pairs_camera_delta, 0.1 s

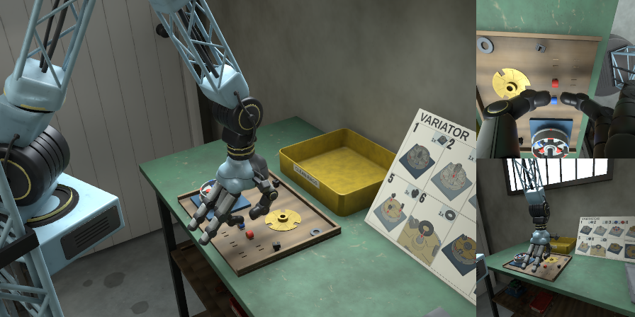R 21 144 1190, 8 88 47, -89 28 -37, 15, tips 0 -20 157, 30 123 159, 0 18 161, -30 125 157. Camera 759, -9 -87 -48

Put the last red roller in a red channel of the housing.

position x=+1 y=+6 z=+2 rotation rx=+0.2 ry=-0.3 rz=-0.3 grip=+1 thumb thumb_x=+0 thumb_y=+0 thumb_z=+0 index index_x=+0 index_y=+2 index_z=-2 middle middle_x=+0 middle_y=+0 middle_z=+0 ring ring_x=+0 ring_y=-1 ring_z=+0
